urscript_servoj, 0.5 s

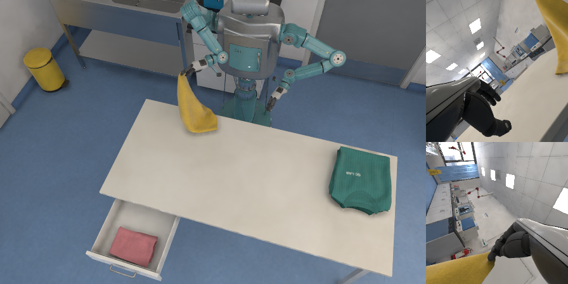R joints 147 9 -141 127 65 -110 122, 474 -262 1225, 33 -78 -54, 65 -23 73, 0, tips 2 56 119, 19 31 117, 11 59 128. L joints 8 76 -52 143 142 48 -85, 383 220 962, 55 -18 -82, -79 21 -57, 45, tips 15 -17 124, 21 -77 125, 4 -77 125. Torso joints 349. Base. Camera 1689 288 2678, -49 -17 -85, -27 96 -3
servoj([2.5600, 0.1504, -2.4592, 2.2079, 1.1315, -1.9228, 2.1249]) # right
rq_move(255) # right
set_thumb([0.002, 0.056, 0.119]) # right
set_index([0.019, 0.031, 0.117]) # right
set_middle([0.011, 0.059, 0.128]) # right
servoj([0.1417, 1.3181, -0.9115, 2.4902, 2.4767, 0.8424, -1.4864]) # left
rq_move(135) # left
set_thumb([0.015, -0.017, 0.124]) # left
set_index([0.021, -0.077, 0.125]) # left
set_middle([0.004, -0.077, 0.125]) # left
set_torso([0.349])
set_base([0.000, 0.000, 0.0000])

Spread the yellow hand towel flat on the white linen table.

servoj([2.5398, 0.1761, -2.4959, 2.2239, 1.0864, -1.9103, 2.1559]) # right
set_thumb([0.019, 0.081, 0.106]) # right
set_index([0.018, 0.028, 0.114]) # right
set_middle([0.005, 0.039, 0.118]) # right
servoj([0.1454, 1.3210, -0.9162, 2.4946, 2.4801, 0.8439, -1.5098]) # left
